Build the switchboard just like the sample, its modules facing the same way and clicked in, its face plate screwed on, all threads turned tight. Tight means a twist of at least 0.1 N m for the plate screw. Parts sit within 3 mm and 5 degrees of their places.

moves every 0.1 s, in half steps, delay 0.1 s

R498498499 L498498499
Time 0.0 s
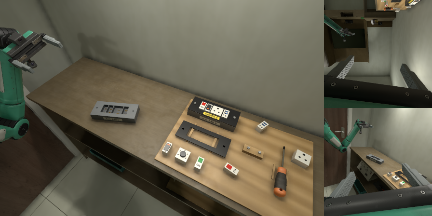C549 R499589232463506593585462537110e466646134 L407572372587508451550482585110e330646360

B504498505
B513493516
B525486532
B537480546
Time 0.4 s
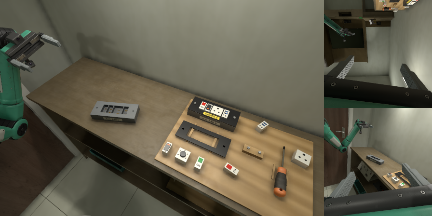C549 R502588236460506591583461540110e471646137 L405571374588507453547482586110e330646359

B546476557
B551474563
B553473566
B551474564
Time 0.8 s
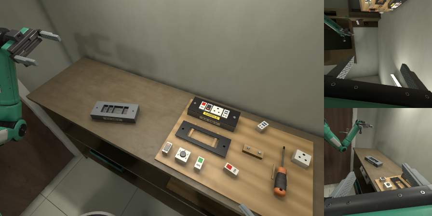C549 R522589266444506583575462554110e505646160 L403572384595508470531482593110e330646357

B546477558
B537481547
B526486533
B513493517
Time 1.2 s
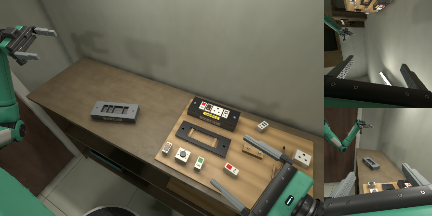C549 R534589296431506572565462565110e537646190 L398572393599508485516482597110e330646353

hold
hold
hold
hold
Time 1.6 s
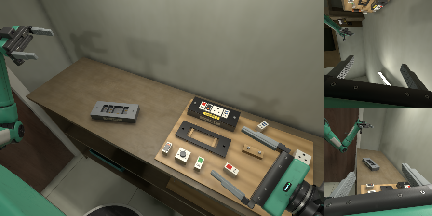C549 R534588298430506571564462566110e541646196 L396571393599507487514482597110e330646353

hold
hold
hold
hold
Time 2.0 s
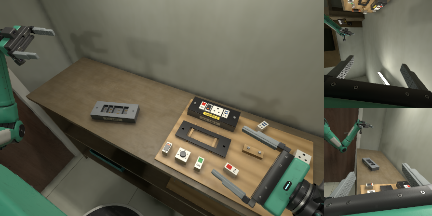C549 R534589298430506571564462566110e541646196 L396572394599508487514482597110e330646353

hold
R499500502497500500488 L501500498502500501500
R496512517489502501500 L509506495512500502500
R494524536477506502476 L520512491525502505500
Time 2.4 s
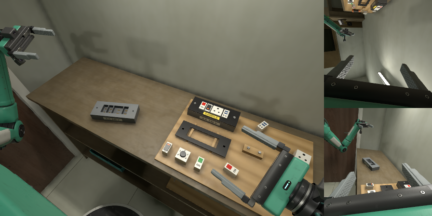C549 R534589299430507571565463567110e542645196 L397572393599508487514480597110e330646353

R494534552459510503500 L527518489539506509500
R494542560444516505464 L530520489552508512497
R493548565438522506500 L533528488561510514500
R495550566439526504469 L537534486564514514500
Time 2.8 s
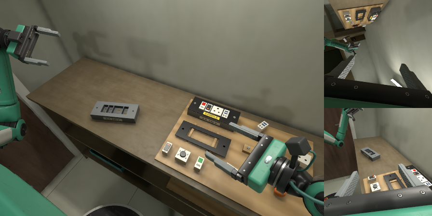C549 R532597311436530571571488569082e552632194 L403576392597520487521452585107e331645355

R502548561445530504500e563404534 L537534486557516513500e520498511
R505544553450534501500e544448557 L533532488552516512500
R507546555452536499500 L533534488554518513500
R509552559450542501500 L534538487555522515500
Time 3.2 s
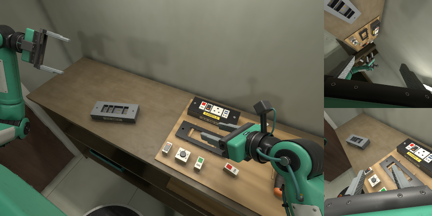C549 R532608325451557566585515551062e566613201 L411584389592536488537424554107e335644357

R520560545452548499500 L536540485558526514500
R534564518456550497500 L534542487557528513500e487484510
R543562486460552495500 L533542485555532515500e474476512
R543554460462554492500 L530542486554534516500
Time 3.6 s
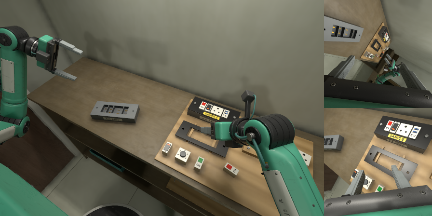C549 R538622333473579555596525511062e569613217 L420594387584552489553416510107e334642359

R544548443465558489500 L531544487553536515500
R541544435469558487500 L530546489551538514500
R537540432475560487500 L530548489550540515500
R531534435479560485500 L527546489548542517500e495472519
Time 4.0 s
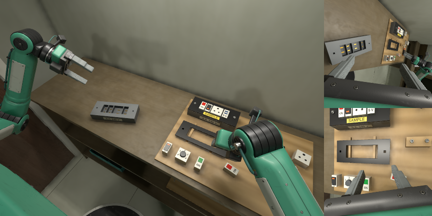C549 R548633321500592539592515464062e570609214 L427604385574567489559429462107e334639362

R523528444484550484500 L525546489546544517500e487464523
R514522455490536487500 L522548489543546517500
R509514471494520492500 L520550491541546516500
R503504487497508497500 L519548492540548517500
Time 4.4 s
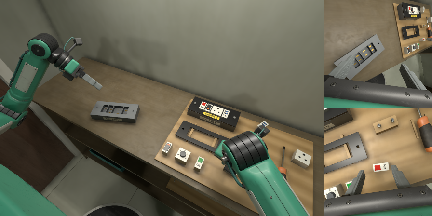C549 R553639310521594526576501435062e570607210 L433615383560579491547456423107e333633366

R500500497 L516548493537550518500
L515548494534554518500e509474520
L509544495532554518500e501462524
L503536497529552519500
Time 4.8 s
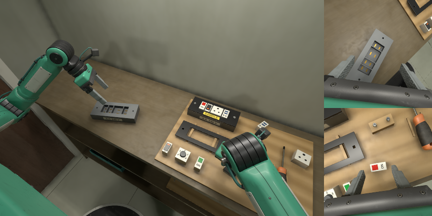C549 R553640309522594525575500434062e570607209 L437626382545589493516485402107e336630370

L500530497524544515500
L498526499515532510500
L497516497508520506500
L498506499
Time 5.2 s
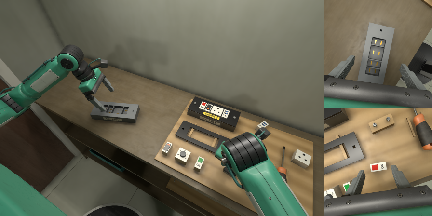C549 R553640309521594525575500434062e570607209 L437633381533594495487499401107e338626373

L498500499
hold
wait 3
R497498497 L497496497
hold
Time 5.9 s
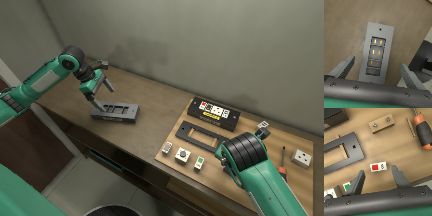C549 R553640309521594525575500434062e570607209 L437633381533594495485500401107e338626373

hold
L498504499
L502524501
L503544505
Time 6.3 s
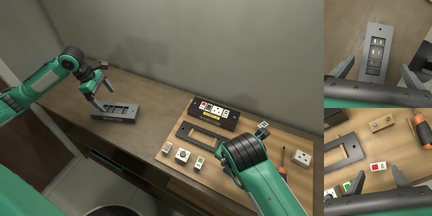C549 R553640309521594525575500434062e570607209 L437634381533594495485500401107e338626373

L505558504
L505562504501500498500
L504556501
L506546499
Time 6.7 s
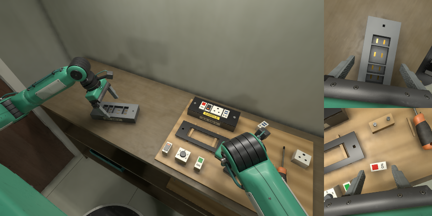C549 R553640309521594525575500434062e570607209 L438647382533594495485500401107e336630369

L505532497
L503522497
L500510500
hold
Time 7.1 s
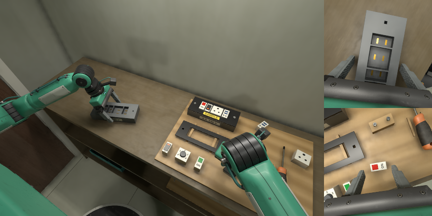C549 R553640309521594525575500434062e570607209 L439654382533594495485500401107e335633367

L498498499
L498498499500500500467
hold
hold
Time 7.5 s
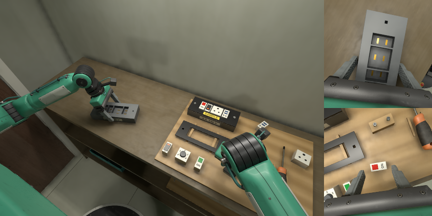C549 R553640309521594525575500434062e570607209 L439654382533594495485500401086e335633367

L498498499
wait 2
Le498490506
Le489470517
Le482454524
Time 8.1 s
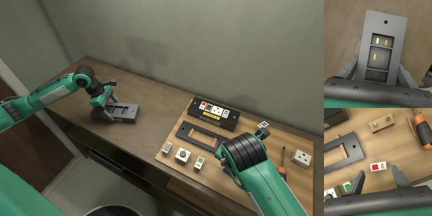C549 R553640309521594525575500434062e570607209 L439654382533594495485500401086e335632367

Le484448526
Le487450523
hold
R498498499
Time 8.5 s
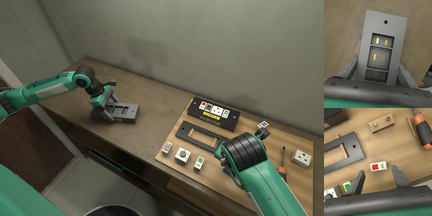C549 R553639309522594525575500434062e570607209 L439654382533594495485500401086e331622372

hold
hold
R502514501 L512484489500498500500
R506532505 L529470477500496500500
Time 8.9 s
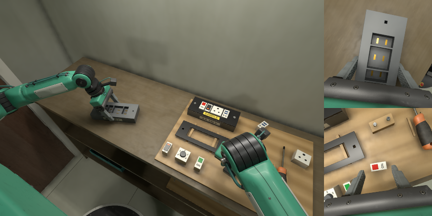C549 R553640309522594525575500434062e570607209 L439654382533594495485500401086e331621373

R507538504498500499500 L555462465501494498500e560500521
R504530501 L568458455501492498500
R501522498501498498500 L572470448500490497500
R500516497 L572482448500490497500
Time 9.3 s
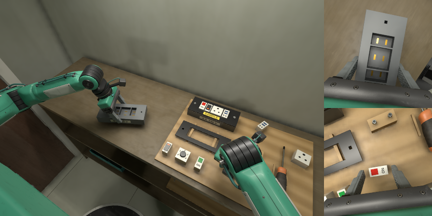C549 R554647311522595524575500434062e569610209 L452649375532595497491500400086e343622376

R498508499 L565494452500490497500
R498502499500500500472 L557500459500490497500
L540506471500492497500
L521510481498496499500
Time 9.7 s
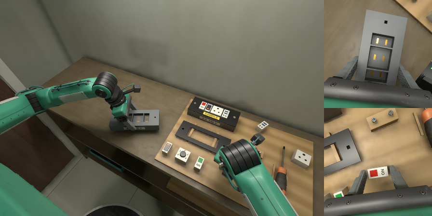C549 R555649311522594525575500434045e569610209 L466650365533594500500500400086e359626377

L506508492498498499500
L498506499
hold
hold
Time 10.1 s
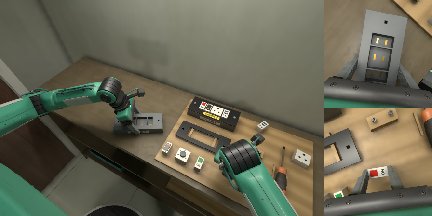C549 R555649311522594525575500434044e569610209 L469654364533594500501500400086e362629376

hold
R492472504500502500500 L496502499500500500520
R478450511502504501500 L496498499
R450446529506508505500 L496476499
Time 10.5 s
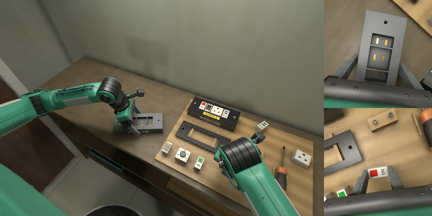C549 R554646311522594525575500434044e569610210 L468654364534594501501500400106e362629376

R423456546508512509500 L493450502500498500490
R409466554508516512500 L474432515503496503500
R403474555509520515500e497524601 L451426532505494504480
R400478555510520516500e502492598 L432434548511490506500
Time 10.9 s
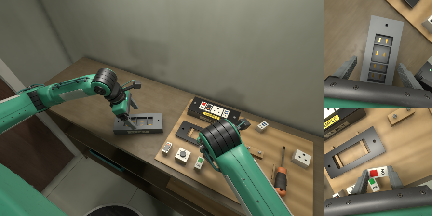C549 R537638321517595528567509427044e568618226 L465642367532595503503502400086e362625378

R400482555509520515500e504478599 L419446558514486509490
R403486555507522514500e497476604 L414458561515484510500
R403488555505522512500e492466610 L412462562515484510489
R403490555502522510500e486460615 L412466562514484509500
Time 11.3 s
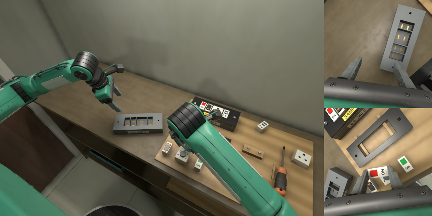C549 R516634332512595530553520417044e568615248 L447631379526595515513512402065e350615381

R404492553499524507500e479450620 L411468564513482506500
R403494552498524506500e471440621 L409472563511482506500
R406496552495524503500e461434620 L411474561511484506500
R407498550493526502500e449432619 L411476561509484505500
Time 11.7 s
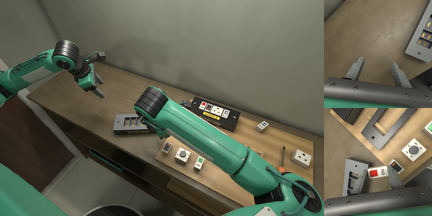C549 R494633344512596527536521409044e563604274 L428625393518595526525522406064e334608380

R407500550493526499500e433440616 L411478561506484505497
R407502550491524495500e421448611 L409482563505484504497
R408504549489524494500e412442604 L412486560503486503500
R413508545489526494500e402456593 L415494557502486504500
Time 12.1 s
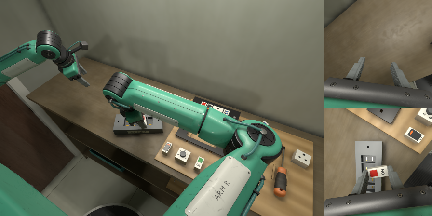C549 R474634355519597516519513403044e548590299 L408621406512594532535527410061e317601374

R419510542489524491500e404460579 L420500553502486504500
R439516530492518494500e419476558 L441514540502488501500
R461518519497512495500e446498534 L464520525502492501500
R484512507498506499500e470508517 L485514509
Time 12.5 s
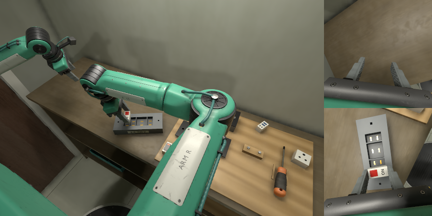C549 R458638363527596506503505400044e527581316 L392623416507594534543528414061e305596367

hold
R501498498
hold
R500498497
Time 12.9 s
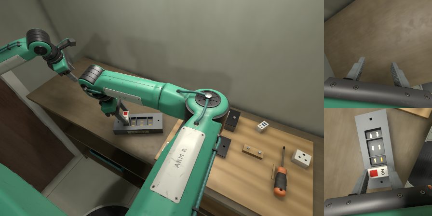C549 R456639364527596505501504400044e524582318 L391624417506594534543528414061e304596365

hold
L503498497
R503498497
hold
R501498496
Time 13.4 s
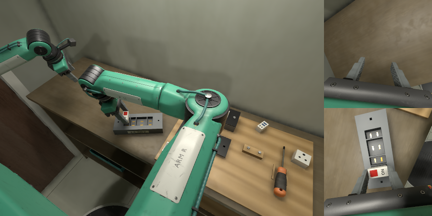C549 R456639364527596505501504400044e524582318 L391624417506594534543528414061e304596366

hold
hold
R500506497
R498516496497502500500
